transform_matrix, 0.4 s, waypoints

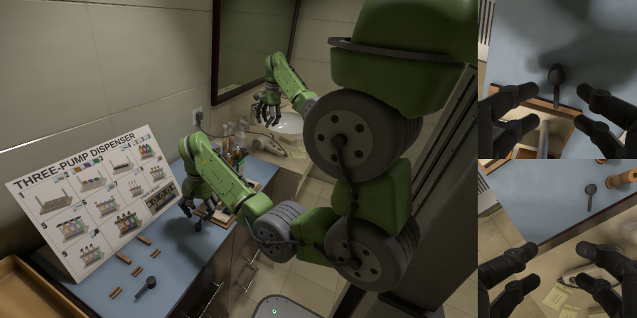R 442 -448 227, 1 1 -100, 88 -47 0, 36, tips 19 -26 147, 18 26 146, -18 27 146, -18 -26 147. L 446 58 78, 3 -9 -100, 95 32 0, 37, tips 18 26 147, 18 -26 146, -18 -26 147, -18 26 147. Base. Camera 94 529 650, 37 -77 -52, -88 -48 8
right matrix: 0.466 0.885 0.009 0.442 0.885 -0.466 0.011 -0.448 0.013 0.003 -1.000 0.227; gripper: 0.036; thumb: 0.019 -0.026 0.147; index: 0.018 0.026 0.146; middle: -0.018 0.027 0.146; ring: -0.018 -0.026 0.147
left matrix: -0.314 0.949 0.031 0.446 0.945 0.315 -0.087 0.058 -0.092 0.002 -0.996 0.078; gripper: 0.037; thumb: 0.018 0.026 0.147; index: 0.018 -0.026 0.146; middle: -0.018 -0.026 0.147; ring: -0.018 0.026 0.147
base: 0.000 0.000 0.000

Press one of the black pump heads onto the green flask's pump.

right matrix: 0.466 0.885 0.009 0.442 0.885 -0.466 0.010 -0.448 0.013 0.003 -1.000 0.228; gripper: 0.037; ring: -0.018 -0.026 0.146
left matrix: -0.313 0.949 0.031 0.445 0.945 0.315 -0.087 0.057 -0.092 0.003 -0.996 0.032; thumb: 0.019 0.026 0.147
